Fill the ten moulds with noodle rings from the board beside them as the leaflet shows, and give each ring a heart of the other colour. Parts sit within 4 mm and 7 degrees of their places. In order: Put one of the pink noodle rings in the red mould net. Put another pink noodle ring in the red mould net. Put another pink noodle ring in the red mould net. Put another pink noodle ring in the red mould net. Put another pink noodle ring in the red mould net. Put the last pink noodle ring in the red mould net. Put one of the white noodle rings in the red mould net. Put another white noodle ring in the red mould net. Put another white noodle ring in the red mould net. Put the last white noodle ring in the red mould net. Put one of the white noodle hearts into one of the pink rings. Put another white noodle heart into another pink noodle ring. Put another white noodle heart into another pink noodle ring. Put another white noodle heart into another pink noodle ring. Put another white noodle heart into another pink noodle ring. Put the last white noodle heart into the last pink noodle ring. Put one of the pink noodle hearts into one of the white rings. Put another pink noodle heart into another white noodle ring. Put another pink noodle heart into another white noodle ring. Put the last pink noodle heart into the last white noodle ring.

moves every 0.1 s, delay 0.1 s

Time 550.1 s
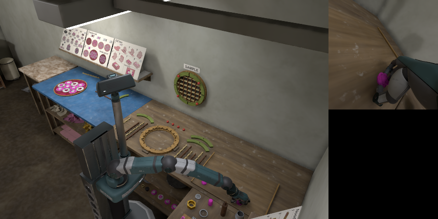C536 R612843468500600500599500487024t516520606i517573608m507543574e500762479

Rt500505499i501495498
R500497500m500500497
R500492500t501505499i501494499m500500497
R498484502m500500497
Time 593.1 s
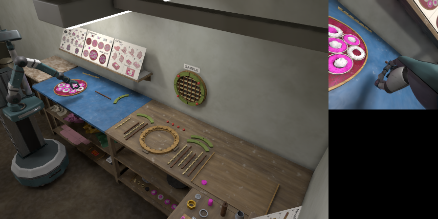C536 R258819781500600500577500564000t529551606i520565615m505551593e187709716

Rt503499506i500501503m500508508
Rt502498507i500503503m500508508
Rt503497507i500504503m500509507
Rt502497507i500504503m500510507
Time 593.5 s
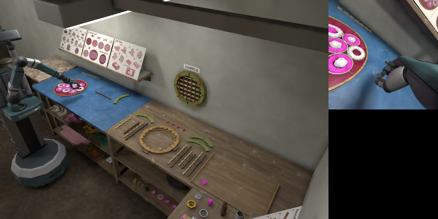C536 R258819781500600500577500564000t531549614i521568619m505560602e187709716

Rt502496506i500504503m500510506
Rt501496504i500504502m500511506 B502500500
Rt502495504i500504502m499511505 B505500500
Rt504494503i500504502m499512505 B510500500
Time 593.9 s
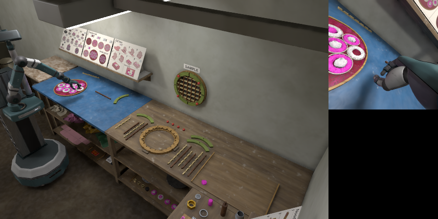C536 R259819780500600500577500564017t534543621i521574622m505575610e188709715

Rt505493503i500504502m500509504 B514500500
Rt505495502i500504502m500507504 B518500500
Rt505497501i500504502m500505503 B521500500
Rt506499500i500504502m500504503 B525500500
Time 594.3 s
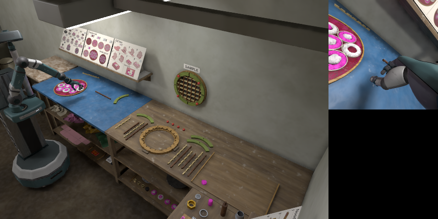C536 R265819776500600500577500564029t540537623i521578624m504583615e194709711

Rt506500499i500505501m500504503 B529500500
Rt506501498i500505501m500504503 B533500500
Rt506501498i500505501m500504503 B536500500
Rt506500498i500504501m500504503 B540500500
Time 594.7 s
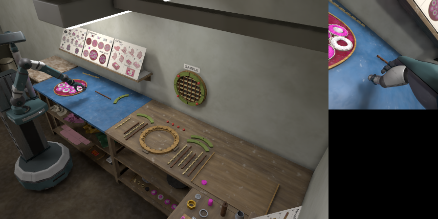C536 R278819766500600500577500564035t548537621i521585626m504589619e205709703

Rt506500498i500505500m500504503 B543500499
Rt506500498i500505500m500504502 B547500499
Rt506500498i500505500m500504502 B549500500
Rt506501498m500505502 B552500500
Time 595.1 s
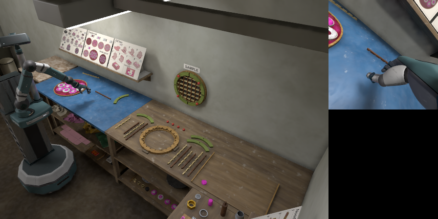C536 R294819753500600500577500564041t555537619i521591626m504594622e221709690

Rt506501498i500503500 B555500500
Rt506501498i500503500m500504502 B559500500
Rt505501497i500503500m500505502 B561500500
Rt505501497i500503500 B563500500
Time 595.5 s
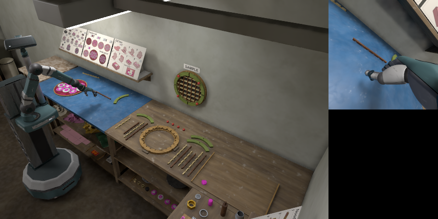C536 R312819740500600500577500564044t562538617i521595626m504599624e241709675

Rt505501497i500503500m500505501 B565500500
Rt505500498i500504500 B567500499
Rt505500497i500505499 B569500499
Rt506501497i500505499 B570500500
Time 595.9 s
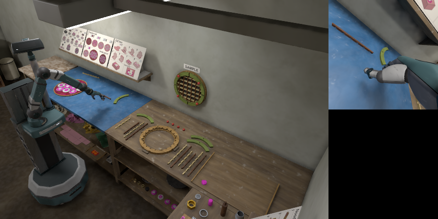C536 R335819722500600500577500564048t568539613i521600626m504604625e264709657

Rt509503494i500504499 B571500500
Rt511505491 B573500500
Rt512505490 B575500500
Rt512505489 B575500499
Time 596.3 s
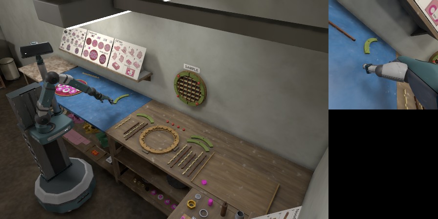C536 R364819700500600500577500564045t581544603i521603625m504604625e289709638

Rt511505488 B575500499
Rt510506488 B576500500
Rt509506487 B577500500
Rt508506488 B576500500
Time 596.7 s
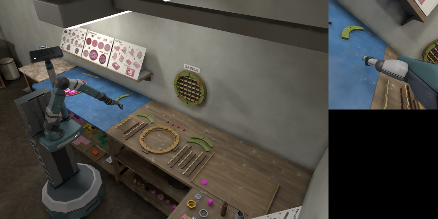C536 R387819682500600500577500564039t593550590i521603625m504604625e315709618

Rt506505490 B575500500
Rt504504492 B575500500
Rt503503493 B575500499
Rt502503494 B574500499
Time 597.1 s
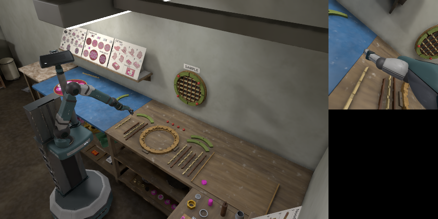C536 R416819660500600500577500564033t600556578i521603625m504604625e341709598

B573500500
Rt501502497 B572500500
Rt501502497 B570500500
B568500499
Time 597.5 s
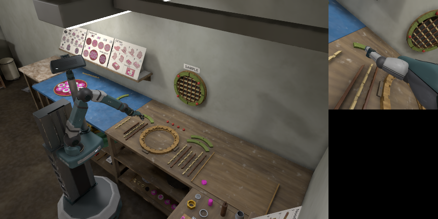C536 R441819641500600500577500564030t601558573i521603625m504604625e366709579

Rt500501499 B566500500
B564500500
B562500500
B559500499
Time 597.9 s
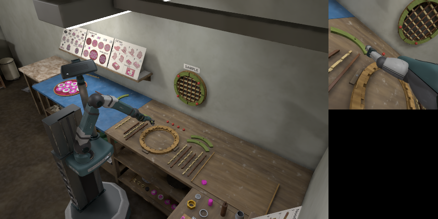C536 R460819626500600500577500564030t601559573i521603625m504604625e388709562

B557500500
B555500500
Rt501500500 B552500500
Rt501499500 B548500499
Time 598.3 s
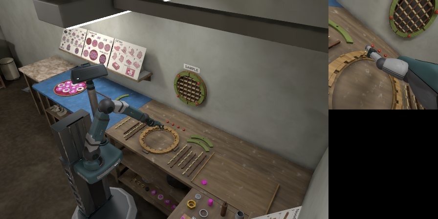C536 R479819611500600500577500564030t601559573i521603625m504604625e407709547

B545500500
Rt502497499 B542500500
Rt502497499 B538500500
Rt503496499 B535500500
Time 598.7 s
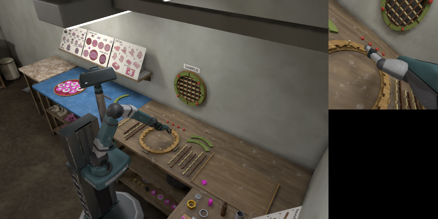C536 R494819600500600500577500564032t603556572i521603625m504604625e422709536

B531500500
Rt502497499 B528500500
Rt502497499 B524500500
B520500500
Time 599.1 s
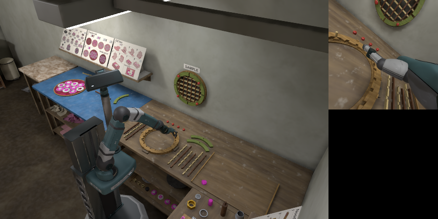C536 R504819592500600500577500564036t606552571i521603625m504604625e432709528

B516500500
Rt501499500 B512500500
B508500500
hold
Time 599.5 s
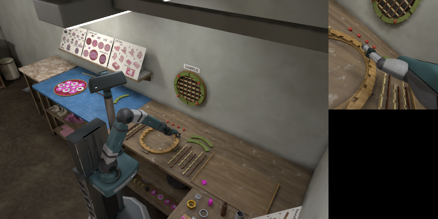C536 R508819589500600500577500564038t607551571i521603625m504604625e436709525

hold
hold
hold
R500500499t500501500
R502500495500501500500
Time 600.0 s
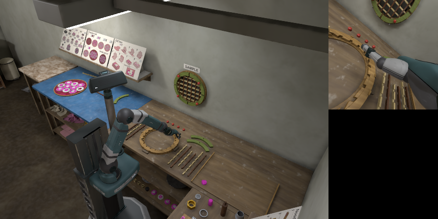C536 R508819589500600500577500564038t607551571i521603625m504604625e436709525

R505500489500503500500
R509500480500505500500t500500499
R513500472500506500500
R517500464500508500500t500500499
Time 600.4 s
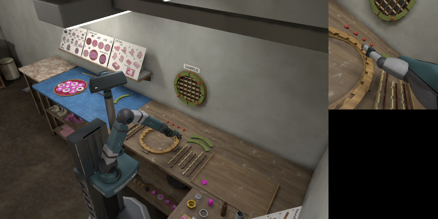C536 R512819581500600500581500559037t607552570i521603625m504604625e437709522

R520500459500510500500t500501500
R521500456500510500500
R522500455500510500500t500501500
R522500455500510500500
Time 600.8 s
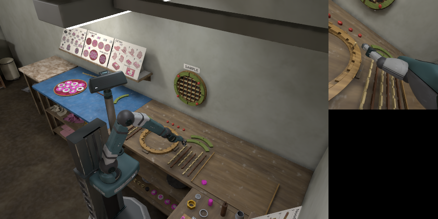C536 R519819566499600500588500548036t607553570i521603625m504604625e438708516

R522500455500510500500t501500499
R523499455500510499500
R523499455499510499500
R523500455499510500500t500498501
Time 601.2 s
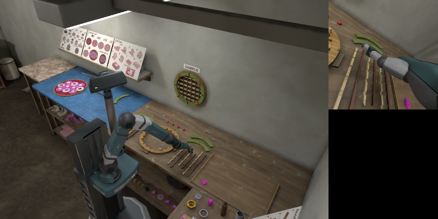C536 R529819548500600501594500533036t608553569i521603625m504604625e441708511

R522500455499510500500
R523500455500510500500
R523500455500510500500t500500501
R523500455499509500500
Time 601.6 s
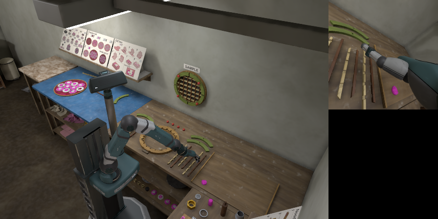C536 R541819528499600501599501517038t608551571i521603625m504604625e446710507

R522500455499509499500t499501500
R523500455500509499500t499500500
R523500454500509500500
R523500454499508500500t499501501
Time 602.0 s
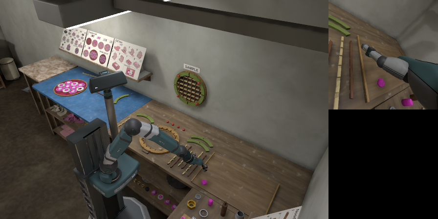C536 R551819509499600501600501503037t607551571i521603625m504604625e452713501

R523500455499508500500t499503500
R523501455500508499500
R523502455500508499500t500501500
R522504455499507499500t500500499
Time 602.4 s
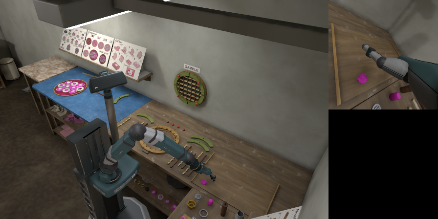C536 R562819490500600501600501491035t606554571i521603625m504604625e459719495

R521507458499506500500t501499499
R518511465500505500500
R513514473500504499500
R508513482t501500499
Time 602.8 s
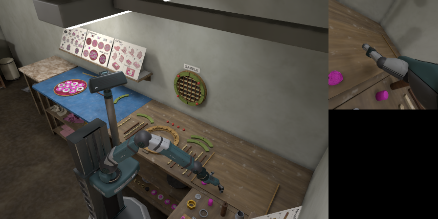C536 R569823477499600500599501484036t607553570i521603625m504604625e466726489

R503510491500501499500t501500499
R500506497t501499499
R500502499t500498500
Rt500498501
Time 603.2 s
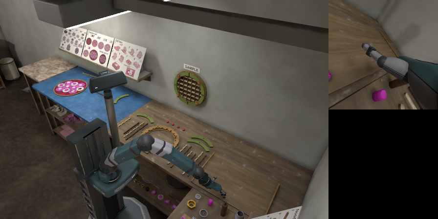C536 R571827474500600500598500482036t608552569i521603625m504604625e468728488

Rt500499500
R500500499t500501500
R502504496500500500500
R504510493500501500500
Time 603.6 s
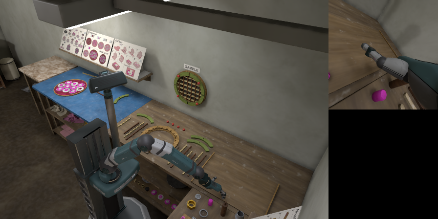C536 R571827473500600500598500482037t608552569i521603625m504604625e468728488

R503516494
R501519498t500499500
R500519500
R500517500
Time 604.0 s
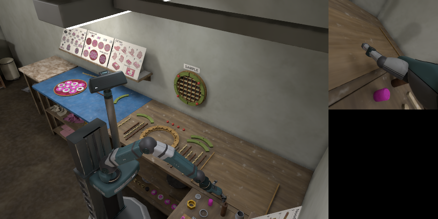C536 R572835471500600500598500481037t608552570i521603625m504604625e472732487

R500514500t500501500
R500510500
R500506500
R499504500t500499500
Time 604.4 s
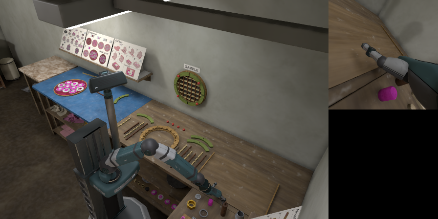C536 R572840471500600500598500481036t608553570i521603625m504604625e473735486

R501502502t500499501
R503501504500499500500
R506500508500498500500t500501500
R508500512500498500500t500500501
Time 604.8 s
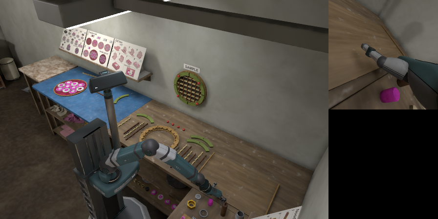C536 R574840474500600500599500483036t608552570i519602625m504604625e474736487

R512500517500497500500t500499501i503502500
R515500520500496500500i504503499
R517500522500496500500t500499500i506504499
R517500522500496500500i506507498
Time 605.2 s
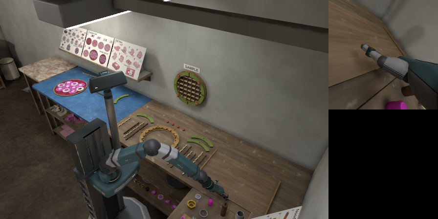C536 R579840480500600500599500487037t608551571i522602626m504604625e477739490

R517500523500496500500
R516500524500496500500t499501500i502507497
R516500524500496500500i499506497m500500501
R516500524500496500500i496506497
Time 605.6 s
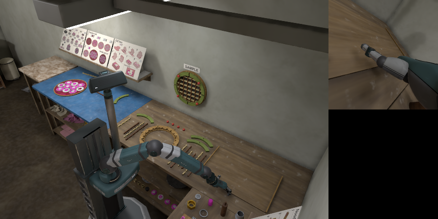C536 R585840490499600500600501493038t607552571i524605625m504604625e480744494

R517500523500496499500t499502501i494507497
R517501524500496499500t499502501i495507497
R517501524500496500500t499502500m501499500
R517501524500496500500t499500500i503502499
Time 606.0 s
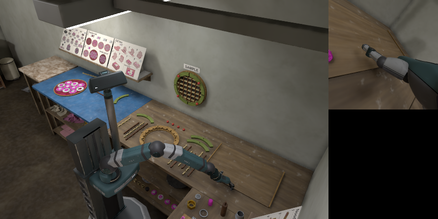C536 R593840499500600500600500498038t606554572i516609623m504604626e484751497

R516501524500497500500t500499500i508497502m502500500
R516501524500497500500t500500499i508492503m502500499
R516501524500497500500t500501500i508491504m502501499
R515501522500497500500i507492503m500501499
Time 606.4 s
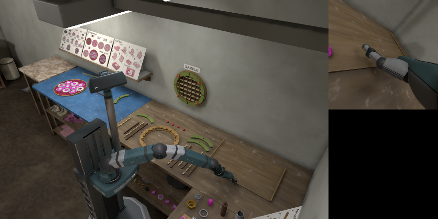C536 R600840509500600500600500503033t606554571i523599626m506603625e487760501

R513500519500497500500t500501499i504493502m498501500
R511500516t501499499i501498500
R507501511500498499500i496507498
R504501507t501499499i492512496
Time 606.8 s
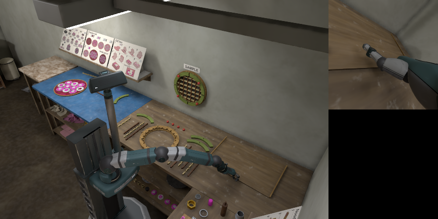C536 R604840514500600500600500506029t607554570i523591628m504604625e489768504

Rt501499499i492509497
R500499500i492508497
R498493498i497507497m501499501
R498487498t501499499i503507498
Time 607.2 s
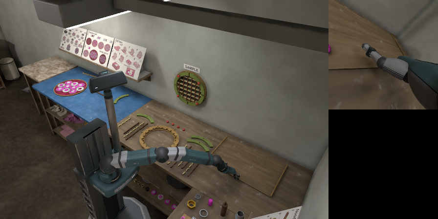C536 R604839515500600500600500506035t607553569i515600625m503605625e489768504

R499479499500500501500i506505499
R500473499i505503499m500499500
R499472500
R499474500i501500500
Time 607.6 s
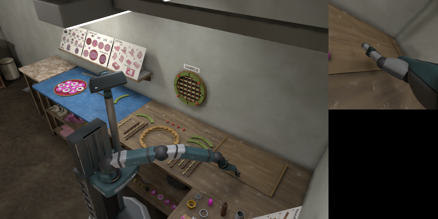C536 R604829515500600500600500506036t608552569i520603625m504603626e488763504

R500481500
R500488500i500499501
R500494500i501500500
hold
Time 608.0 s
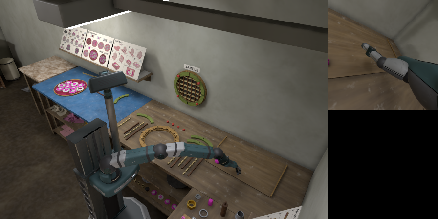C536 R604823515500600500600500506036t608552569i521602625m504604625e487761504

hold
Ri500502499
Rt498489511i494505498m500474496
Rt482468534m502442466
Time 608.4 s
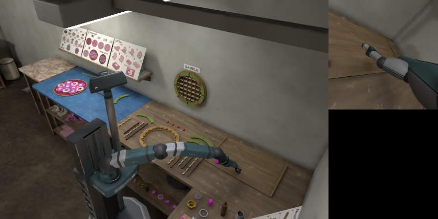C536 R604823515500600500600500506034t608551570i520601626m504599625e487761504

Rt455452548m502445450
Rt424449543
Rt425465524
Rt449481507m500499494
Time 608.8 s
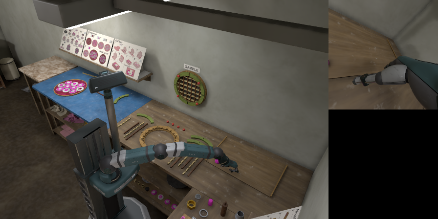C536 R604823515500600500600500506064t541496624i516606624m506544576e487761504

Rt477492499
Rt491496499m500500499
hold
hold
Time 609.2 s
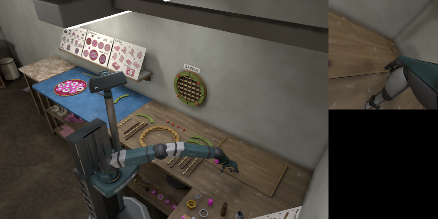C536 R604823515500600500600500506073t516487623i516606624m506544575e487762504

R498501505t499515502i500491502
R497502511500499500500t499517500i499489501
R495503521500497500500t499515499i499488501
R492505531500495500500t500509493i500488494
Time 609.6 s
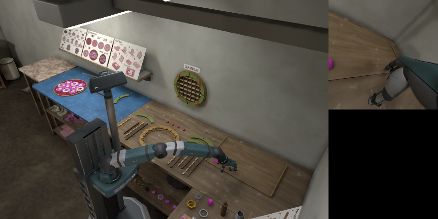C536 R602824521499600500600501509050t515504623i515593625m506544575e487760506

R489506541500494500500t500511487i500488488
R487507548500493500500t501511485i501487483
R486508550500492500500t500509496i500494498m500500499
R487509548500493500500t500500498i500499495
